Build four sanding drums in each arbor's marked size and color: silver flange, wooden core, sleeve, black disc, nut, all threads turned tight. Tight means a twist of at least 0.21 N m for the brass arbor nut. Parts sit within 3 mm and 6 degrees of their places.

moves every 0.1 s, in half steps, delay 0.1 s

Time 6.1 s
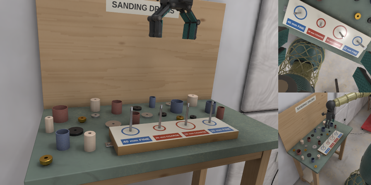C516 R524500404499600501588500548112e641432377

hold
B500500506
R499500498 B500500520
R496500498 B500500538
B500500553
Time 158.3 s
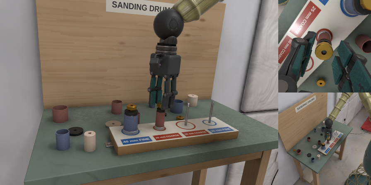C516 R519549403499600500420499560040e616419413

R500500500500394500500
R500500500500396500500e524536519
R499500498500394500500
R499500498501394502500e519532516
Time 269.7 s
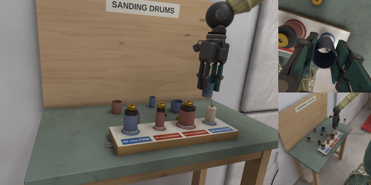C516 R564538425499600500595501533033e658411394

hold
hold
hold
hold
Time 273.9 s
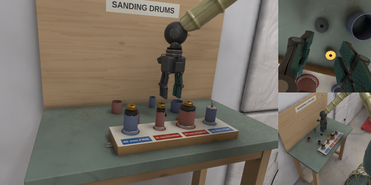C516 R531555449500600500595500533047e618424416

R489522508
R496510501
hold
R500500500
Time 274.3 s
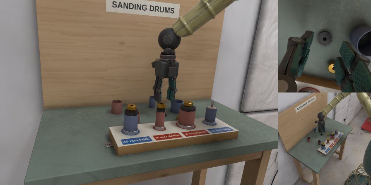C516 R528559451499600500595500533047e615425417

hold
hold
hold
R500510497
R500522497
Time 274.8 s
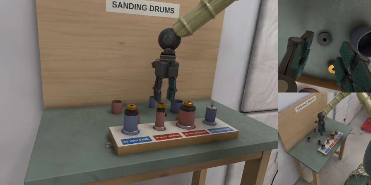C516 R528560451499600500595501533047e615426417

R500540500e485522513
R498554501e483528517
R500552500
R500542500
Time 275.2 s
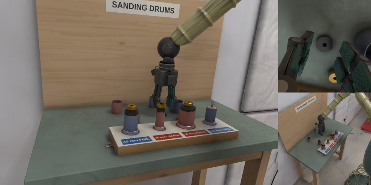C516 R528570451500600500595500533047e611430420

R499528498
R500516497
R502508499
hold
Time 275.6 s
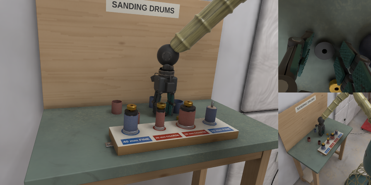C516 R529574451499600500595500533047e609432421

R499500498
hold
R499498498
hold
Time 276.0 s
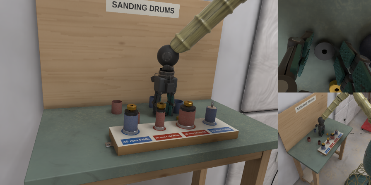C516 R528574451499600500595500533047e609432421

R500498500
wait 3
R499498498500500500476
hold
hold
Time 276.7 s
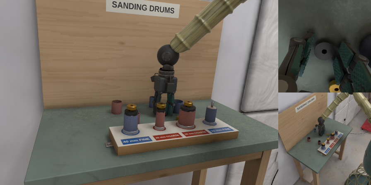C516 R528574451499600500595501533030e609432421

hold
R500500500
R500500500500500500492
R502492499
R502476499e514492495
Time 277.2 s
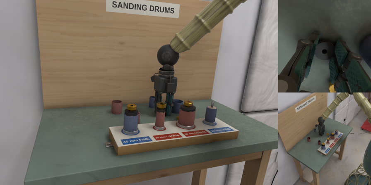C516 R528574451499600500595501533029e609432421

R507454492e531478488
R521430482e549462476
R542424469e565454467
R558432458e577456463
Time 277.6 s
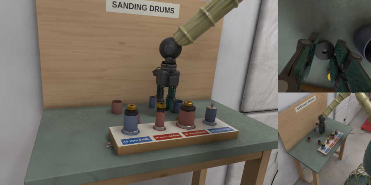C516 R532563449499600501595501532029e619425416

R571446448e583462461
R576456445e587466459
R577460443e587470456
R576460442e586474452
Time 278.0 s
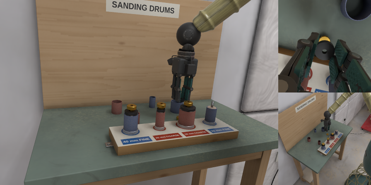C516 R547552438498600501595501533029e639417407

R573464444e582478450
R565468453e573482454
R548476465e553486464
R531484478e532490476
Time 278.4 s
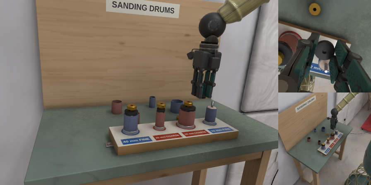C516 R562544427498600501595501533029e655413397

R515492487e518496487
R505496494
hold
hold
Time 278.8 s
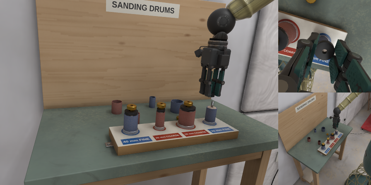C516 R566543425499600500595500533029e657413395

hold
R503502488
R507506475
R506512474
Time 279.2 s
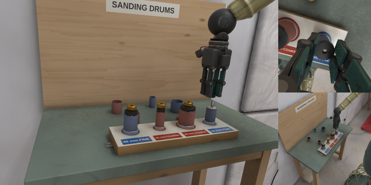C516 R566544422499600500595501532029e657412395

R506514481
R503516490
R500514497e497508510
R499520498e495510514
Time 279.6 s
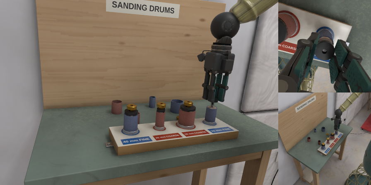C516 R567547420499600500595500532029e656412396

R499526498e489510515
R499524498
R500516500
R500506500
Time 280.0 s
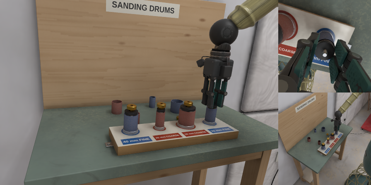C516 R567552420499600500595500533029e654414398

hold
hold
R499502498500500500516
hold
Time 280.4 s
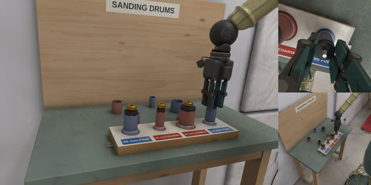C516 R567552420499600500595500533032e654414398

hold
hold
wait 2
R500486500
R497472502500498500500
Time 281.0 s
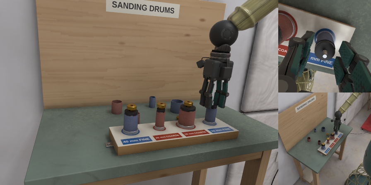C516 R567552420499600500595501533046e654413398

R485458511500496500500e510494490
R472458523500492500500e499500498
R461482531500484500500e480510517
R453506537500474500500e466524535
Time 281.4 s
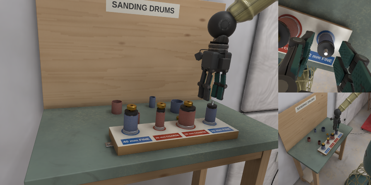C516 R563544423499600500593501537045e653413398

R454522539500468500500e462530543
R454528539500466500500e459532542
R457530536501468502500e460532540
R456532535501468502500e460532537
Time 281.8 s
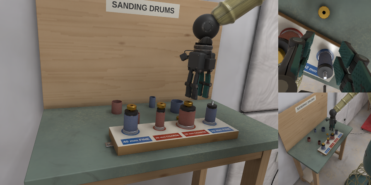C516 R553549432500600500582500558045e644420407

R461534531501470502500e460530534
R467538526501472502500e464530529
R480532517501480502500e475522521
R492522506501490502500e487514512
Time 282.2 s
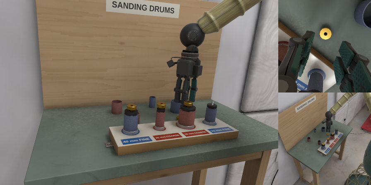C516 R545557438500600500567500574045e636426413

R497510500e496506505
hold
hold
hold
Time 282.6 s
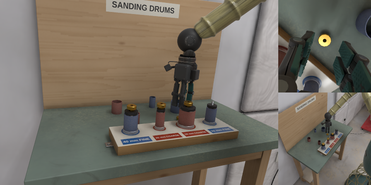C516 R544559439499600500565500576046e636427414

R500516500
R500536500
R499556498e474522519
R497564500e471528521
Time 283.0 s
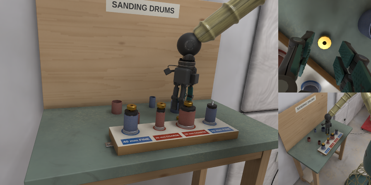C516 R544566439499600500565500576045e632429416

R500552500e476524518
R500530500e485514511
R500512497e494506505
Re498502501
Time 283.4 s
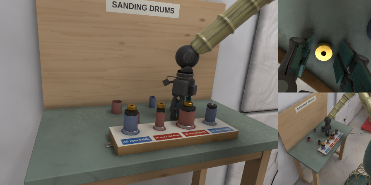C516 R544574439499600500565500576046e629432419

hold
hold
R499498498500500500471
hold
hold
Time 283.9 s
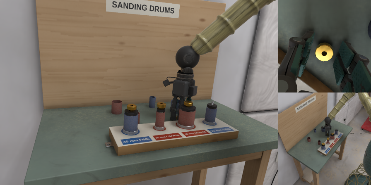C516 R544574439499600500565500576039e629433419

R500500500
R500498500
R500484500
R499466498
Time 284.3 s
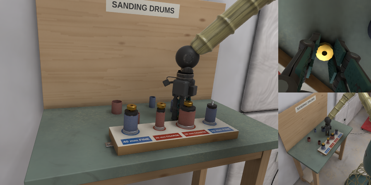C516 R544574439499600500565500576025e629432418

R502440496e530476480
R509420491e546470471
R517420483500494500500e554472468
R523434473499486498500e553478471
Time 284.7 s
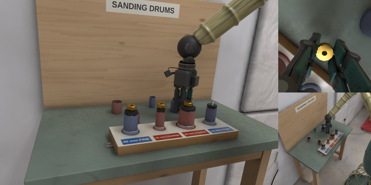C516 R545562438499600501565500576025e635428415

R528448470499478498500e556488474
R532458466499470498500e560496474
R536466461500466500500e563502474
R539468459502464499500e563504474
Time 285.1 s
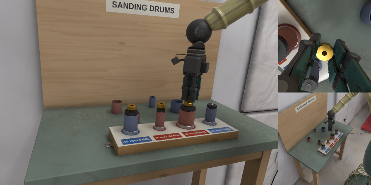C516 R552549431499600500550500587025e652425407

R539470459502466499500e563506474
R536474461499468498500e558508475
R528482470499476498500e543508481
R517488480499484498500
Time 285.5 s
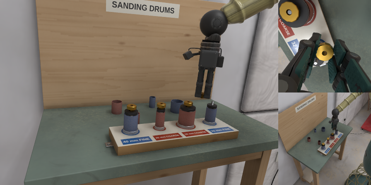C516 R561543423499600501527500596025e664427402

R509494489
hold
hold
hold
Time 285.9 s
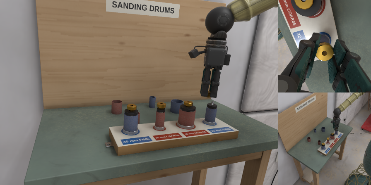C516 R562542421499600500523500597025e666427401

R512504496
R525508494
R522512493
R512516496
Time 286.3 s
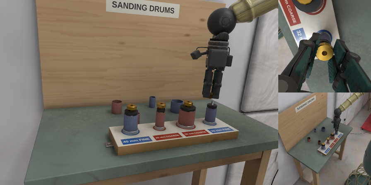C516 R566544420499600500523500597025e670428399

R504516499e504510505
R500514500
R500512500
R500512500
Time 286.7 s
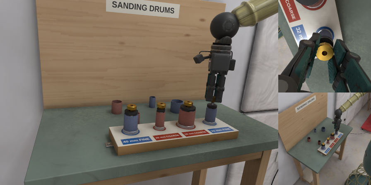C516 R567547420499600500523500597025e669430401

hold
R498502501
hold
hold
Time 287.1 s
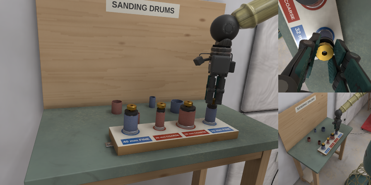C516 R567548420499600500523500597025e669430401

R498502501500542500500e490488497
R498502501500586500500e478470494
R498502501500606500500e470460492
R498502501500610500500e466456490
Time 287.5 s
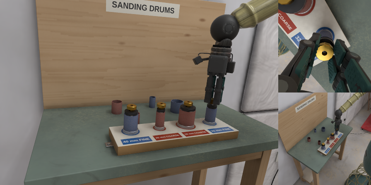C516 R567548420499600500567500574025e665424400

R498502501500610500500e462454488
R498502501499610498500e459454488
R498502501499610498500e453450487
R498502501500610500500e448448483
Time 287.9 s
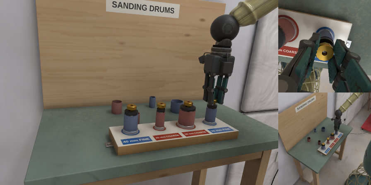C516 R567548420499600500600501502025e657414397

R498502501502610499500e441446484
R498502501500610497500
R498502501499610498500e427442479
R498502501499610498500e423446477
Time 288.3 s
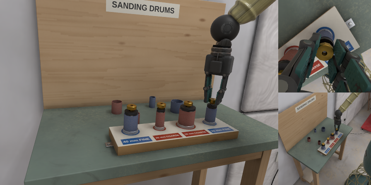C516 R567548420499600500570501429025e644403392

R498502501500610500500e417446474
R498502501500610497500e411448473
R498502501500610497500
R498502501500608497500e400454469
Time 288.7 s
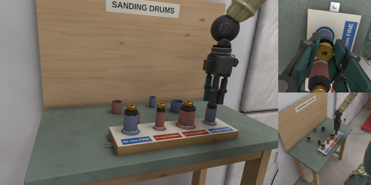C516 R567548420499600500506500400025e632394388

R500502500500598497500e381454463
R500502500500586497500
R498500501500572497500
R498500501502542499500
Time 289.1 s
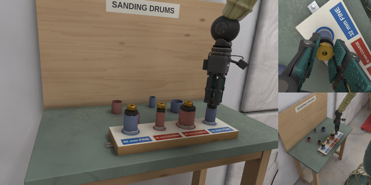C516 R567548420499600500440499420025e608385380

R498500501502514499500
hold
hold
R498500501502500499515
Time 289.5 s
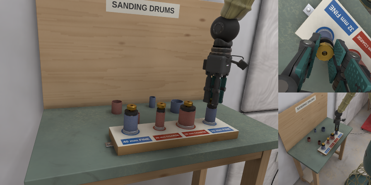C516 R567548420499600500431499428025e599383377

hold
R500500500
hold
R502500499500488500500
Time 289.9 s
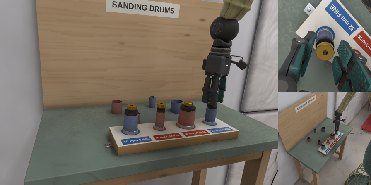C516 R567548420499600501431500428040e598383377

R500500500500448500500
R499500498500410500500
R499500498500394500500e575516525
R500500500500392500500
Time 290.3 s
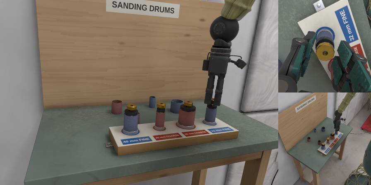C516 R567548420500600501481501402040e608385381

R500500500500392500500e590530531
R499500498500392500500
R499500498498390501500e592540532
R500500500498392501500e592548532
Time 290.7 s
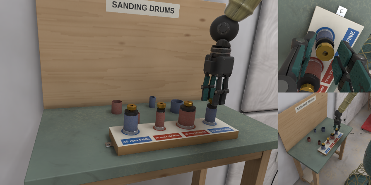C516 R567549420500600501550501413040e622390385

R500500500501390502500e591552530
R500500500501392502500e582554527
R499500498500390500500e576556526
R497498500500392500500e569558524
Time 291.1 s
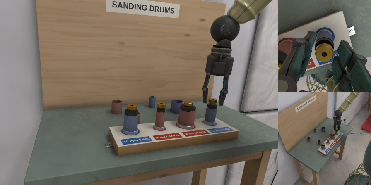C516 R567549420499600500599501488040e646404393

R499500498500390500500e563556521
R499500498500392500500e553554518
R499500498500390500500e549552516
R497498500501390502500e545550514
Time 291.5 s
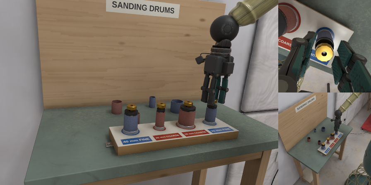C516 R567548420499600500582500557040e656413397

R499500498501392502500e539548513
R499500498500396500500e534544512
R499500498502398499500e528542512
R499500498503396500500
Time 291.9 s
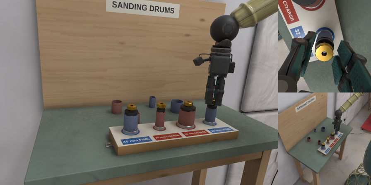C516 R567548420499600500507500600040e666426400

R499500498500394500500e527540510
R500498500500394500500
R500500500500396500500e522536506
R499500498500396500500e520536507
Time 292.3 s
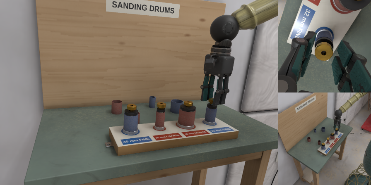C516 R567549420499600500434499575040e672434402

R499500498500398500500e518534507
R499498498500398500500e516530505
R499500498500424500500
R499500498500464500500
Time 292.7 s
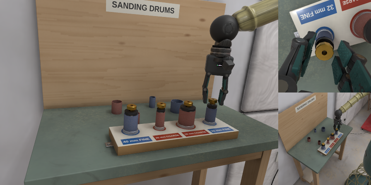C516 R567548420499600500402499519040e675440403

hold
R499498498500500500476
hold
hold
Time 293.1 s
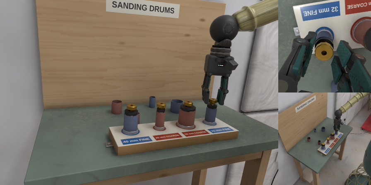C516 R567548420500600500401500511026e675440403

hold
hold
R498500501501528502500
R498500501500570500500e490484497
R498500501500598500500e485476496
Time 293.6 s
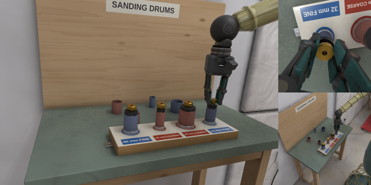C516 R567548420499600500403499525025e674439402

R497500500500604500500e484470495
R497500500502606499500e479466495
R497500500502606499500
R498500501500606500500e475462493
